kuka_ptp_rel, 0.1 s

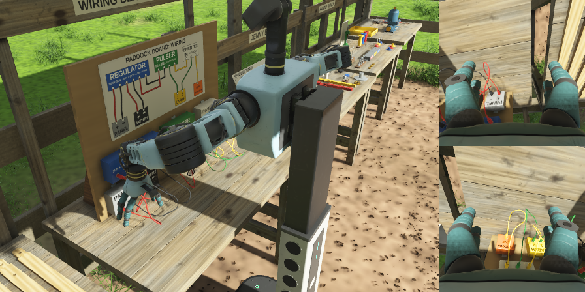R joints 85 110 -105 133 77 -71 -75, 295 -402 236, 7 2 -100, -17 98 0, 112, tips 18 -66 131, 19 66 131, -19 66 131, -19 -66 131. L joints 52 110 -78 133 81 -61 -74, 295 407 237, 7 -1 -100, 17 98 0, 112, tips 19 66 131, 19 -66 131, -19 -65 131, -19 66 131. Torso joints 855. Base. Camera -446 1030 992, 50 -72 -49, -83 -56 -2

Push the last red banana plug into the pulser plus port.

END
